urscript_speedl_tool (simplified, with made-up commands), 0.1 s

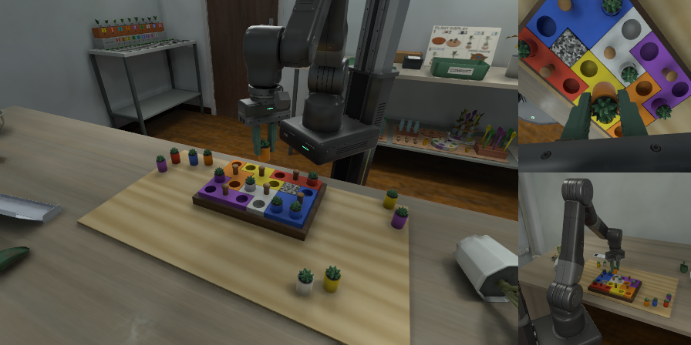R 14 298 570, 1 100 -1, -89 0 -45, 28. Base. Camera 454, 0 54 84, 100 0 0

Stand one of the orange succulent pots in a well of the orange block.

speedl(in_tool([-0.095, 0.175, 0.093, 0.02, -0.02, 0.07]), a=5)
rq_move(197)
set_base([0.000, 0.000, 0.00])
